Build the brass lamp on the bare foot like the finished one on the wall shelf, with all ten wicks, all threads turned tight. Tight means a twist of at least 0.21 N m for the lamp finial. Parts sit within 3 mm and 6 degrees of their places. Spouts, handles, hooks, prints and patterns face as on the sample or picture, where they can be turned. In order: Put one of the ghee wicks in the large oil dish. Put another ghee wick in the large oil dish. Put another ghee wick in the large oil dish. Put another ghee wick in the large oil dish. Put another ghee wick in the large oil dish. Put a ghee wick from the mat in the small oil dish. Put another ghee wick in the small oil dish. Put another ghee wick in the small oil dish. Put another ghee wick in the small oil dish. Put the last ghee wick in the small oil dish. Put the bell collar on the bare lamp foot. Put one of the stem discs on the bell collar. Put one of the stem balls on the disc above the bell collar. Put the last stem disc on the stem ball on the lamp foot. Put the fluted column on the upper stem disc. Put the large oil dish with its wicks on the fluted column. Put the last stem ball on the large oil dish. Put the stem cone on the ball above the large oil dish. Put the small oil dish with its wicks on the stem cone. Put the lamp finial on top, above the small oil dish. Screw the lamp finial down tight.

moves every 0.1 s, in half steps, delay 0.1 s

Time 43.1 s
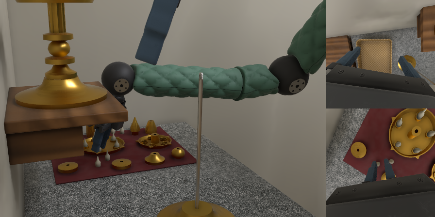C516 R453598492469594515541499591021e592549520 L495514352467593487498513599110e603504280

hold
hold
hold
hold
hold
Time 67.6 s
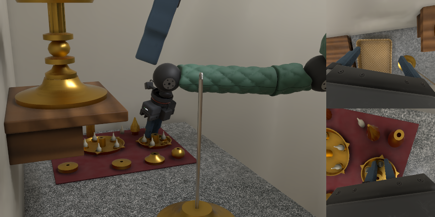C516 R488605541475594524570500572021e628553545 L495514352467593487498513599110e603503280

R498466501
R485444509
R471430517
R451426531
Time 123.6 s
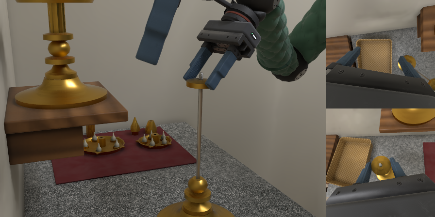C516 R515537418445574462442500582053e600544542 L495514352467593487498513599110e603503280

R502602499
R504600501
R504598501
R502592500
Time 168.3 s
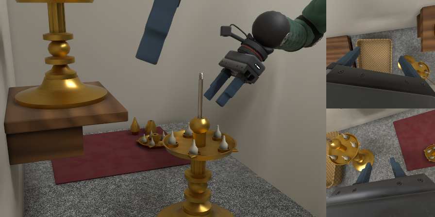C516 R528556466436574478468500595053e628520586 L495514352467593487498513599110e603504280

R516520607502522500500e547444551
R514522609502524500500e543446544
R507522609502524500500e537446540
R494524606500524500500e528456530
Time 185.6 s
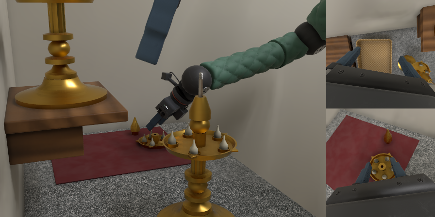C516 R491594533442574534550500587051e629528580 L495514352467593487498513599110e603504280

hold
hold
R502504499
R502518499
R502530499
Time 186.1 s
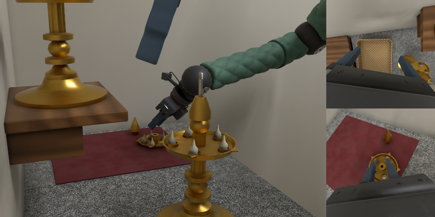C516 R491594533442574534550500587031e629528580 L495514352467593487498513599110e603504280

R500536498
R500532498
R502524499
R502512499
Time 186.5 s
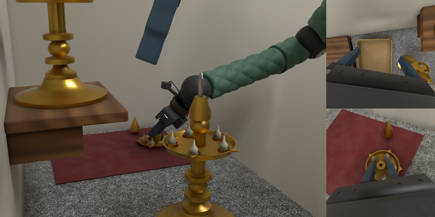C516 R491602533442574534550500586031e629531577 L495514352467593487498513599110e603504280

hold
hold
hold
R502496499500500500469
hold
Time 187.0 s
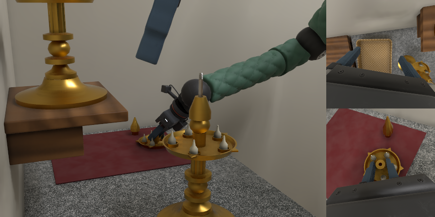C516 R491604533442574534550500587031e629532576 L495514352467593487498513599110e603504280

hold
hold
R503484497e487496501
R504464491500496500500
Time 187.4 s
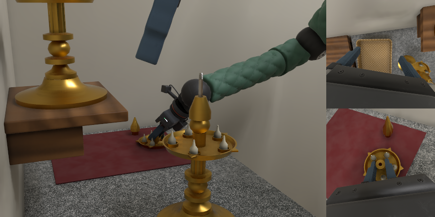C516 R491604533442574534550500586024e629532576 L495514352467593487498513599110e603504280

R504438474500490500500
R510416451502480500500
R516408430501472502500e481468524
R519408418500466502500e477464527
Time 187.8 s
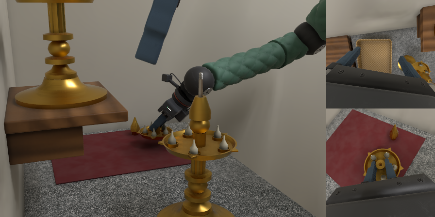C516 R492592526439575528541500591024e629528580 L495514352467593487498513599110e603504280

R518412414500464500500e472468522
R516412411500464500500e469470517
R517412409500464502500e466470514
R519414410500464502500
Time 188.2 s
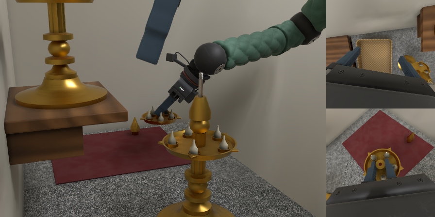C516 R495575509435575512518500598024e625520586 L495514352467593487498513599110e603504280

R521412410500462500500
R521412410500462500500
R518412412500464502500
R519412410500464502500
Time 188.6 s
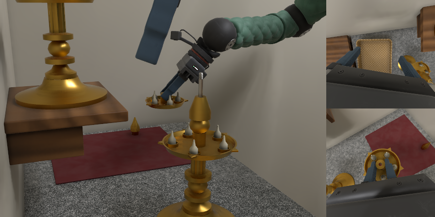C516 R499558491434575494492500600024e619513589 L495514352467593487498513599110e603504280

R521414410500464500500e446482493
R520414412500464500500e443482490
R523412411500464502500e442486483
R523412411500462502500
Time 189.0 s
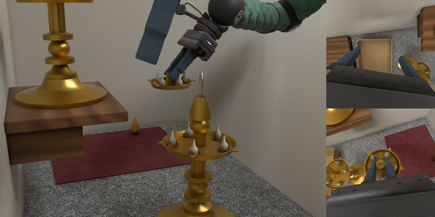C516 R503541472437575478467500594024e609509589 L495514352467593487498513599110e603503280

R523412409500462502500
R524416407500464500500
R525426401500470502500
R525448393498478501500
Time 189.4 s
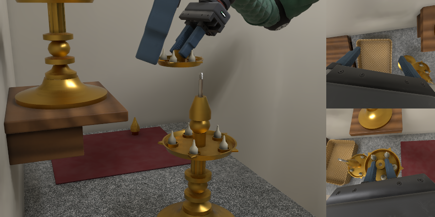C516 R507525454445575463444500583024e598507585 L495514352467593487498513599110e603503280

R527470385498486501500
R528490388500492500500
R526500397
R523504409
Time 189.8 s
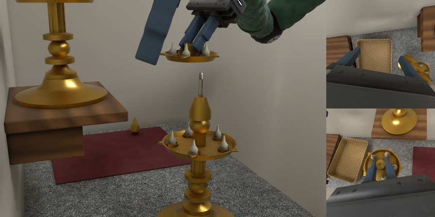C516 R512521432448575458437500577024e587516569 L495515352467593487498513599110e603503280

R520502431
R516500454
R508496477
R504496491
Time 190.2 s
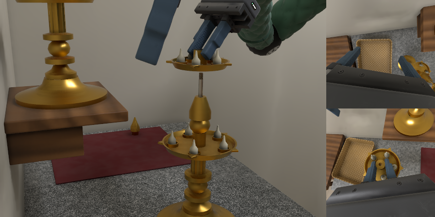C516 R515522419448575458437500577024e582525555 L495514352467593487498513599110e603503280

hold
hold
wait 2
R504496501
hold
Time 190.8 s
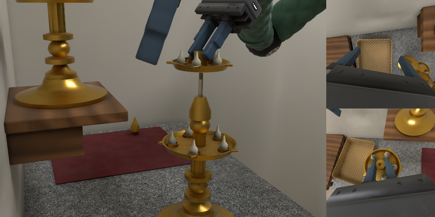C516 R515522418448575458436500577024e581525553 L495514352467593487498513599110e603503280

R504496501
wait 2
R504498501
R504502501500500502500
R504504501
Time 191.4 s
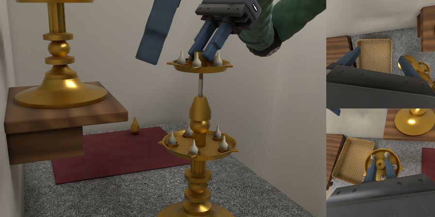C516 R515523418448574458436500577024e581525553 L495514352467593487498513599110e603503280

R504506501
R504506499
R504506499
R504504499
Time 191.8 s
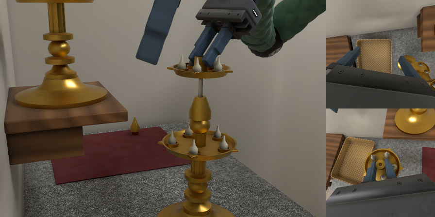C516 R515525418448574458436500577024e583526554 L495514352467593487498513599110e603503280

hold
hold
hold
R502510500
R502526500
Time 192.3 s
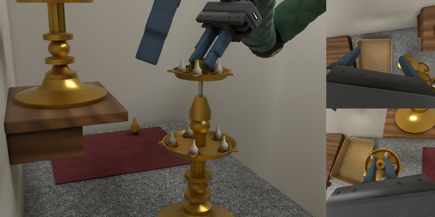C516 R515526418448574458436500577024e583526554 L495514352467593487498513599110e603503280

R504534501
R504530501e508506502
R504524501e504504501
R504516501e502504499
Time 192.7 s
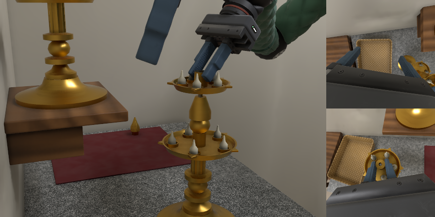C516 R515533418448574458436500577024e586528555 L495514352467593487498513599110e603503280

R504506499e499502496
hold
hold
hold
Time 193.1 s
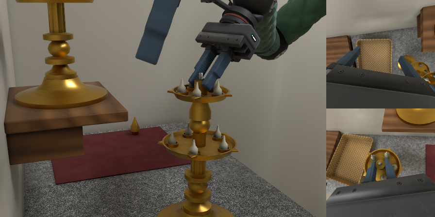C516 R515536418448574458436500577024e587528555 L495514352467593487498513599110e603503280

R502496500498500500510
R502496500498500500506
hold
hold
R507490504
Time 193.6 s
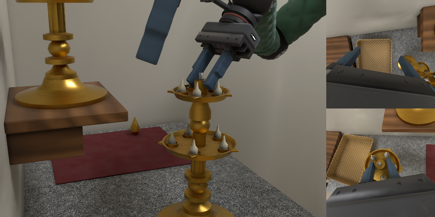C516 R515536418448574457436501577031e587528556 L495514352467593487498513599110e603503280

R517476513
R526464535500504498500
R531460564501510496500
R523470588500516492500
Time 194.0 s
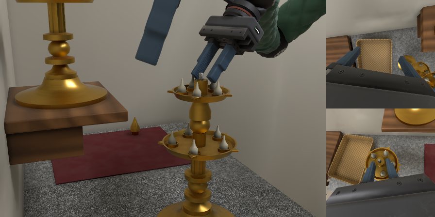C516 R518532422448574458437501578030e588526559 L495515352467593487498513599110e603503280

R507496603499522487500
R490514611500526484500
R484526612500528484500
R482526611500530484500
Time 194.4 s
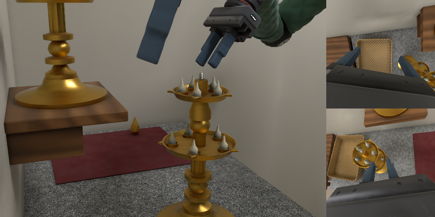C516 R520530442449578465449506586030e596519573 L495514352467593487498513599110e603504280

R485526608500528484500e533454558
R485524610500528484500e529450555
R487524610500528484500e530450551
R486528612500530484500e530454545
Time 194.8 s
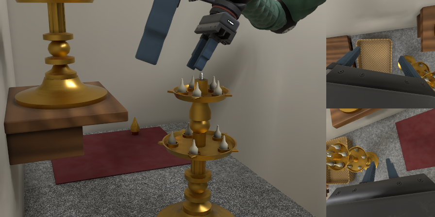C516 R516536465453584474469511594030e605508587 L495514352467593487498513599110e603504280

R485528610500530484500e525456539
R480534604500530484500
R474538603500530484500
R467544597501528482500
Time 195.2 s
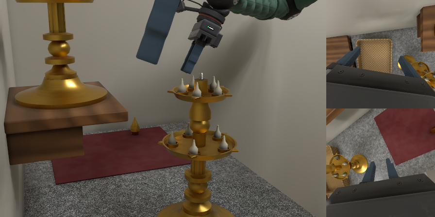C516 R512543488459590483491514599030e612497597 L495514352467593487498513599110e603504280

R463550590501528482500
R458554584500528484500
R455558581502530484500
R453558581502530484500
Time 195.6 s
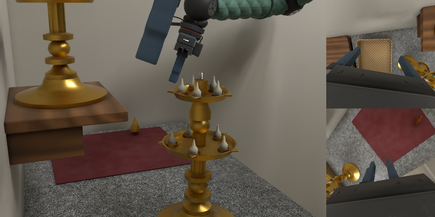C516 R504554507468594490513514598030e614495599 L495514352467593487498513599110e603504280

R456558577500528484500
R456560577500528485500
R454558577501528486500
R454558577502528484500
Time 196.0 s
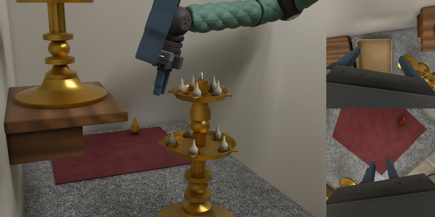C516 R494567524478598496534512593030e611500596 L495514352467593487498513599110e603504280

R454558575500528484500
R454558577500528484500
R457556574501528486500
R460550568501526486500
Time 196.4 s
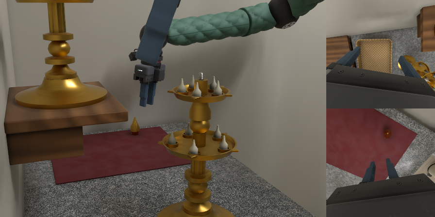C516 R484580540490599499553506584030e606506589 L495514352467593487498513599110e603504280

R465542557501522488500
R475530543500516492500
R485518527501510496500
R492508515502506499500
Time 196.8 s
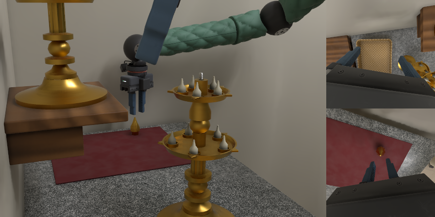C516 R476590553499600499566501575030e599511582 L495514352467593487498513599110e603504280

hold
R502496500
hold
hold
hold
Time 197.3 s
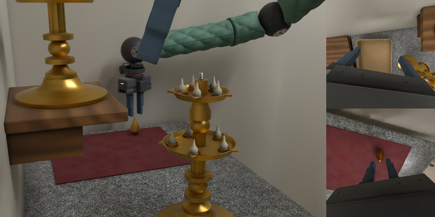C516 R475591555500600500568500573030e597511581 L495514352467593487498513599110e603504280

hold
hold
R502494499
hold
R502494499
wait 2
R502496499500500500515
hold
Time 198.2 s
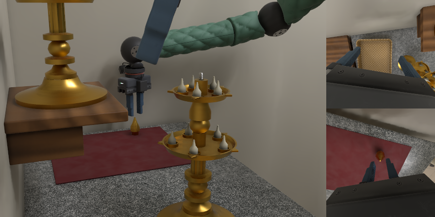C516 R475591555500600501568500573030e597511581 L495514352467593487498513599110e603504280

hold
hold
R502498500
R502510500
R502526499
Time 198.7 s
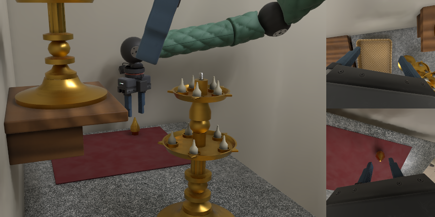C516 R474592555500600500568500573045e597511581 L495514352467593487498513599110e603504280

R502536499
R502540499
R502540499500500500500
R502538499
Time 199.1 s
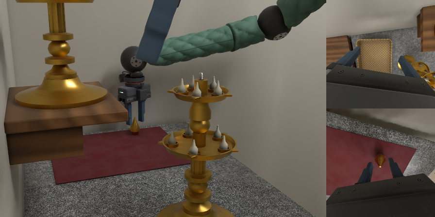C516 R474600555500600500568500573045e596514578 L495514352467593487498513599110e603504280

R502530499e480512474
R502520499
R502508500
hold
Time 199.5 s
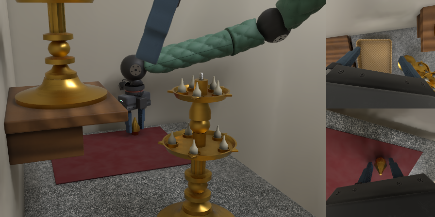C516 R474606555500600500568500573045e595516575 L495514352467593487498513599110e603503280

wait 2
R502496499500500500460
R502496499500500500460
R502496499500500500460
R502496499500500500460
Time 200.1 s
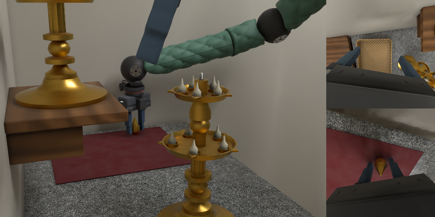C516 R474607555500600500568500573044e595517575 L495514352467593487498513599110e603504280

R502496499500500500490
R502496499500500500490
R502484499500500500490
R502464500
R503436497500496502500
